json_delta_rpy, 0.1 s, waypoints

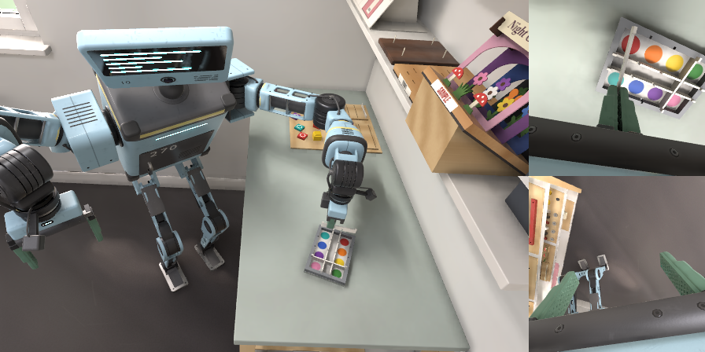R 466 -372 270, 0 0 -100, 0 -100 0, 110. L 611 265 75, -1 0 -100, 69 -72 0, 2. Base. Camera 982 -276 856, -57 43 -70, 56 83 5

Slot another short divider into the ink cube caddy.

{"right": {"position": {"x": -1.1, "y": 0.8, "z": -0.8}, "rotation": {"roll": 0.1, "pitch": 0.0, "yaw": 0.0}}, "left": {"position": {"x": 33.6, "y": -46.8, "z": -18.0}, "rotation": {"roll": 0.2, "pitch": -0.3, "yaw": -7.8}, "grip": 0.00}}
